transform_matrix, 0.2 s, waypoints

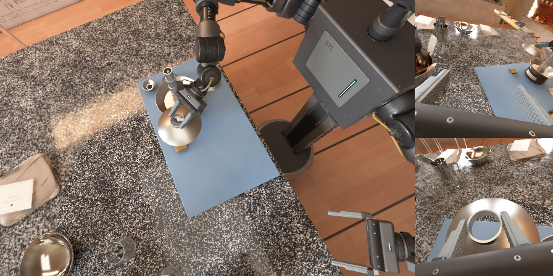R 683 -114 332, 79 25 -56, 30 -95 0, 55. L 421 432 405, 80 -47 -37, -48 -87 7, 110. Camera 655 245 1031, -6 -33 -94, -91 41 -8
right matrix: 0.533 0.298 0.792 0.683 0.168 -0.955 0.246 -0.114 0.829 0.002 -0.559 0.332; gripper: 0.055
left matrix: 0.361 -0.481 0.799 0.421 -0.124 -0.874 -0.470 0.432 0.924 0.071 -0.375 0.405; gripper: 0.110

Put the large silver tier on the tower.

right matrix: 0.540 0.256 0.802 0.674 0.145 -0.967 0.211 -0.158 0.829 0.002 -0.559 0.376; gripper: 0.045
left matrix: 0.361 -0.480 0.800 0.421 -0.124 -0.875 -0.469 0.432 0.924 0.070 -0.375 0.405
